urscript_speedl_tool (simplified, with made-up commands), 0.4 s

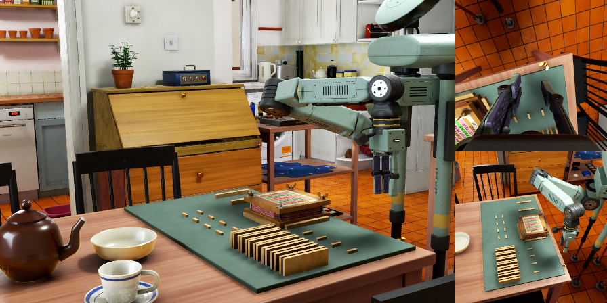R 391 321 1335, 2 100 -7, 27 -7 -96, 36. Base. Camera 1199, 0 16 99, 100 2 0

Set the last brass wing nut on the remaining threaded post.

speedl(in_tool([0.038, 0.071, 0.130, -0.01, 0.01, -0.06]), a=5)
rq_move(178)
set_base([0.000, 0.000, 0.000])
